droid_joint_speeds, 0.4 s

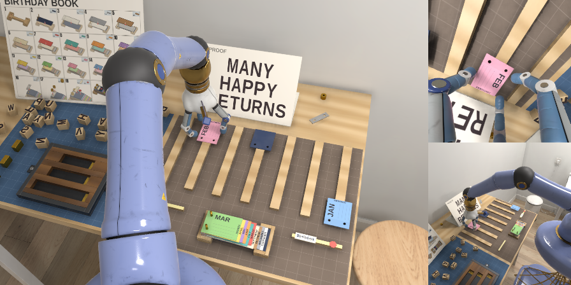R joints -24 64 -19 68 22 52 -89, 629 137 30, 0 0 -100, 0 100 0, 63, tips 0 -55 147, 27 16 147, -28 16 147. Torso joints 579. Base. Camera -57 -171 896, 58 24 -78, 30 -95 -7

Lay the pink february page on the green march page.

[0.01, 0.03, 0.01, -0.02, 0.00, -0.02, 0.00, 0.56, 0.000, 0.000, 0.000, 0.000, 0.000, 0.000, 0.000, 0.000, 0.000, 0.000, 0.000, 0.000, 0.000]
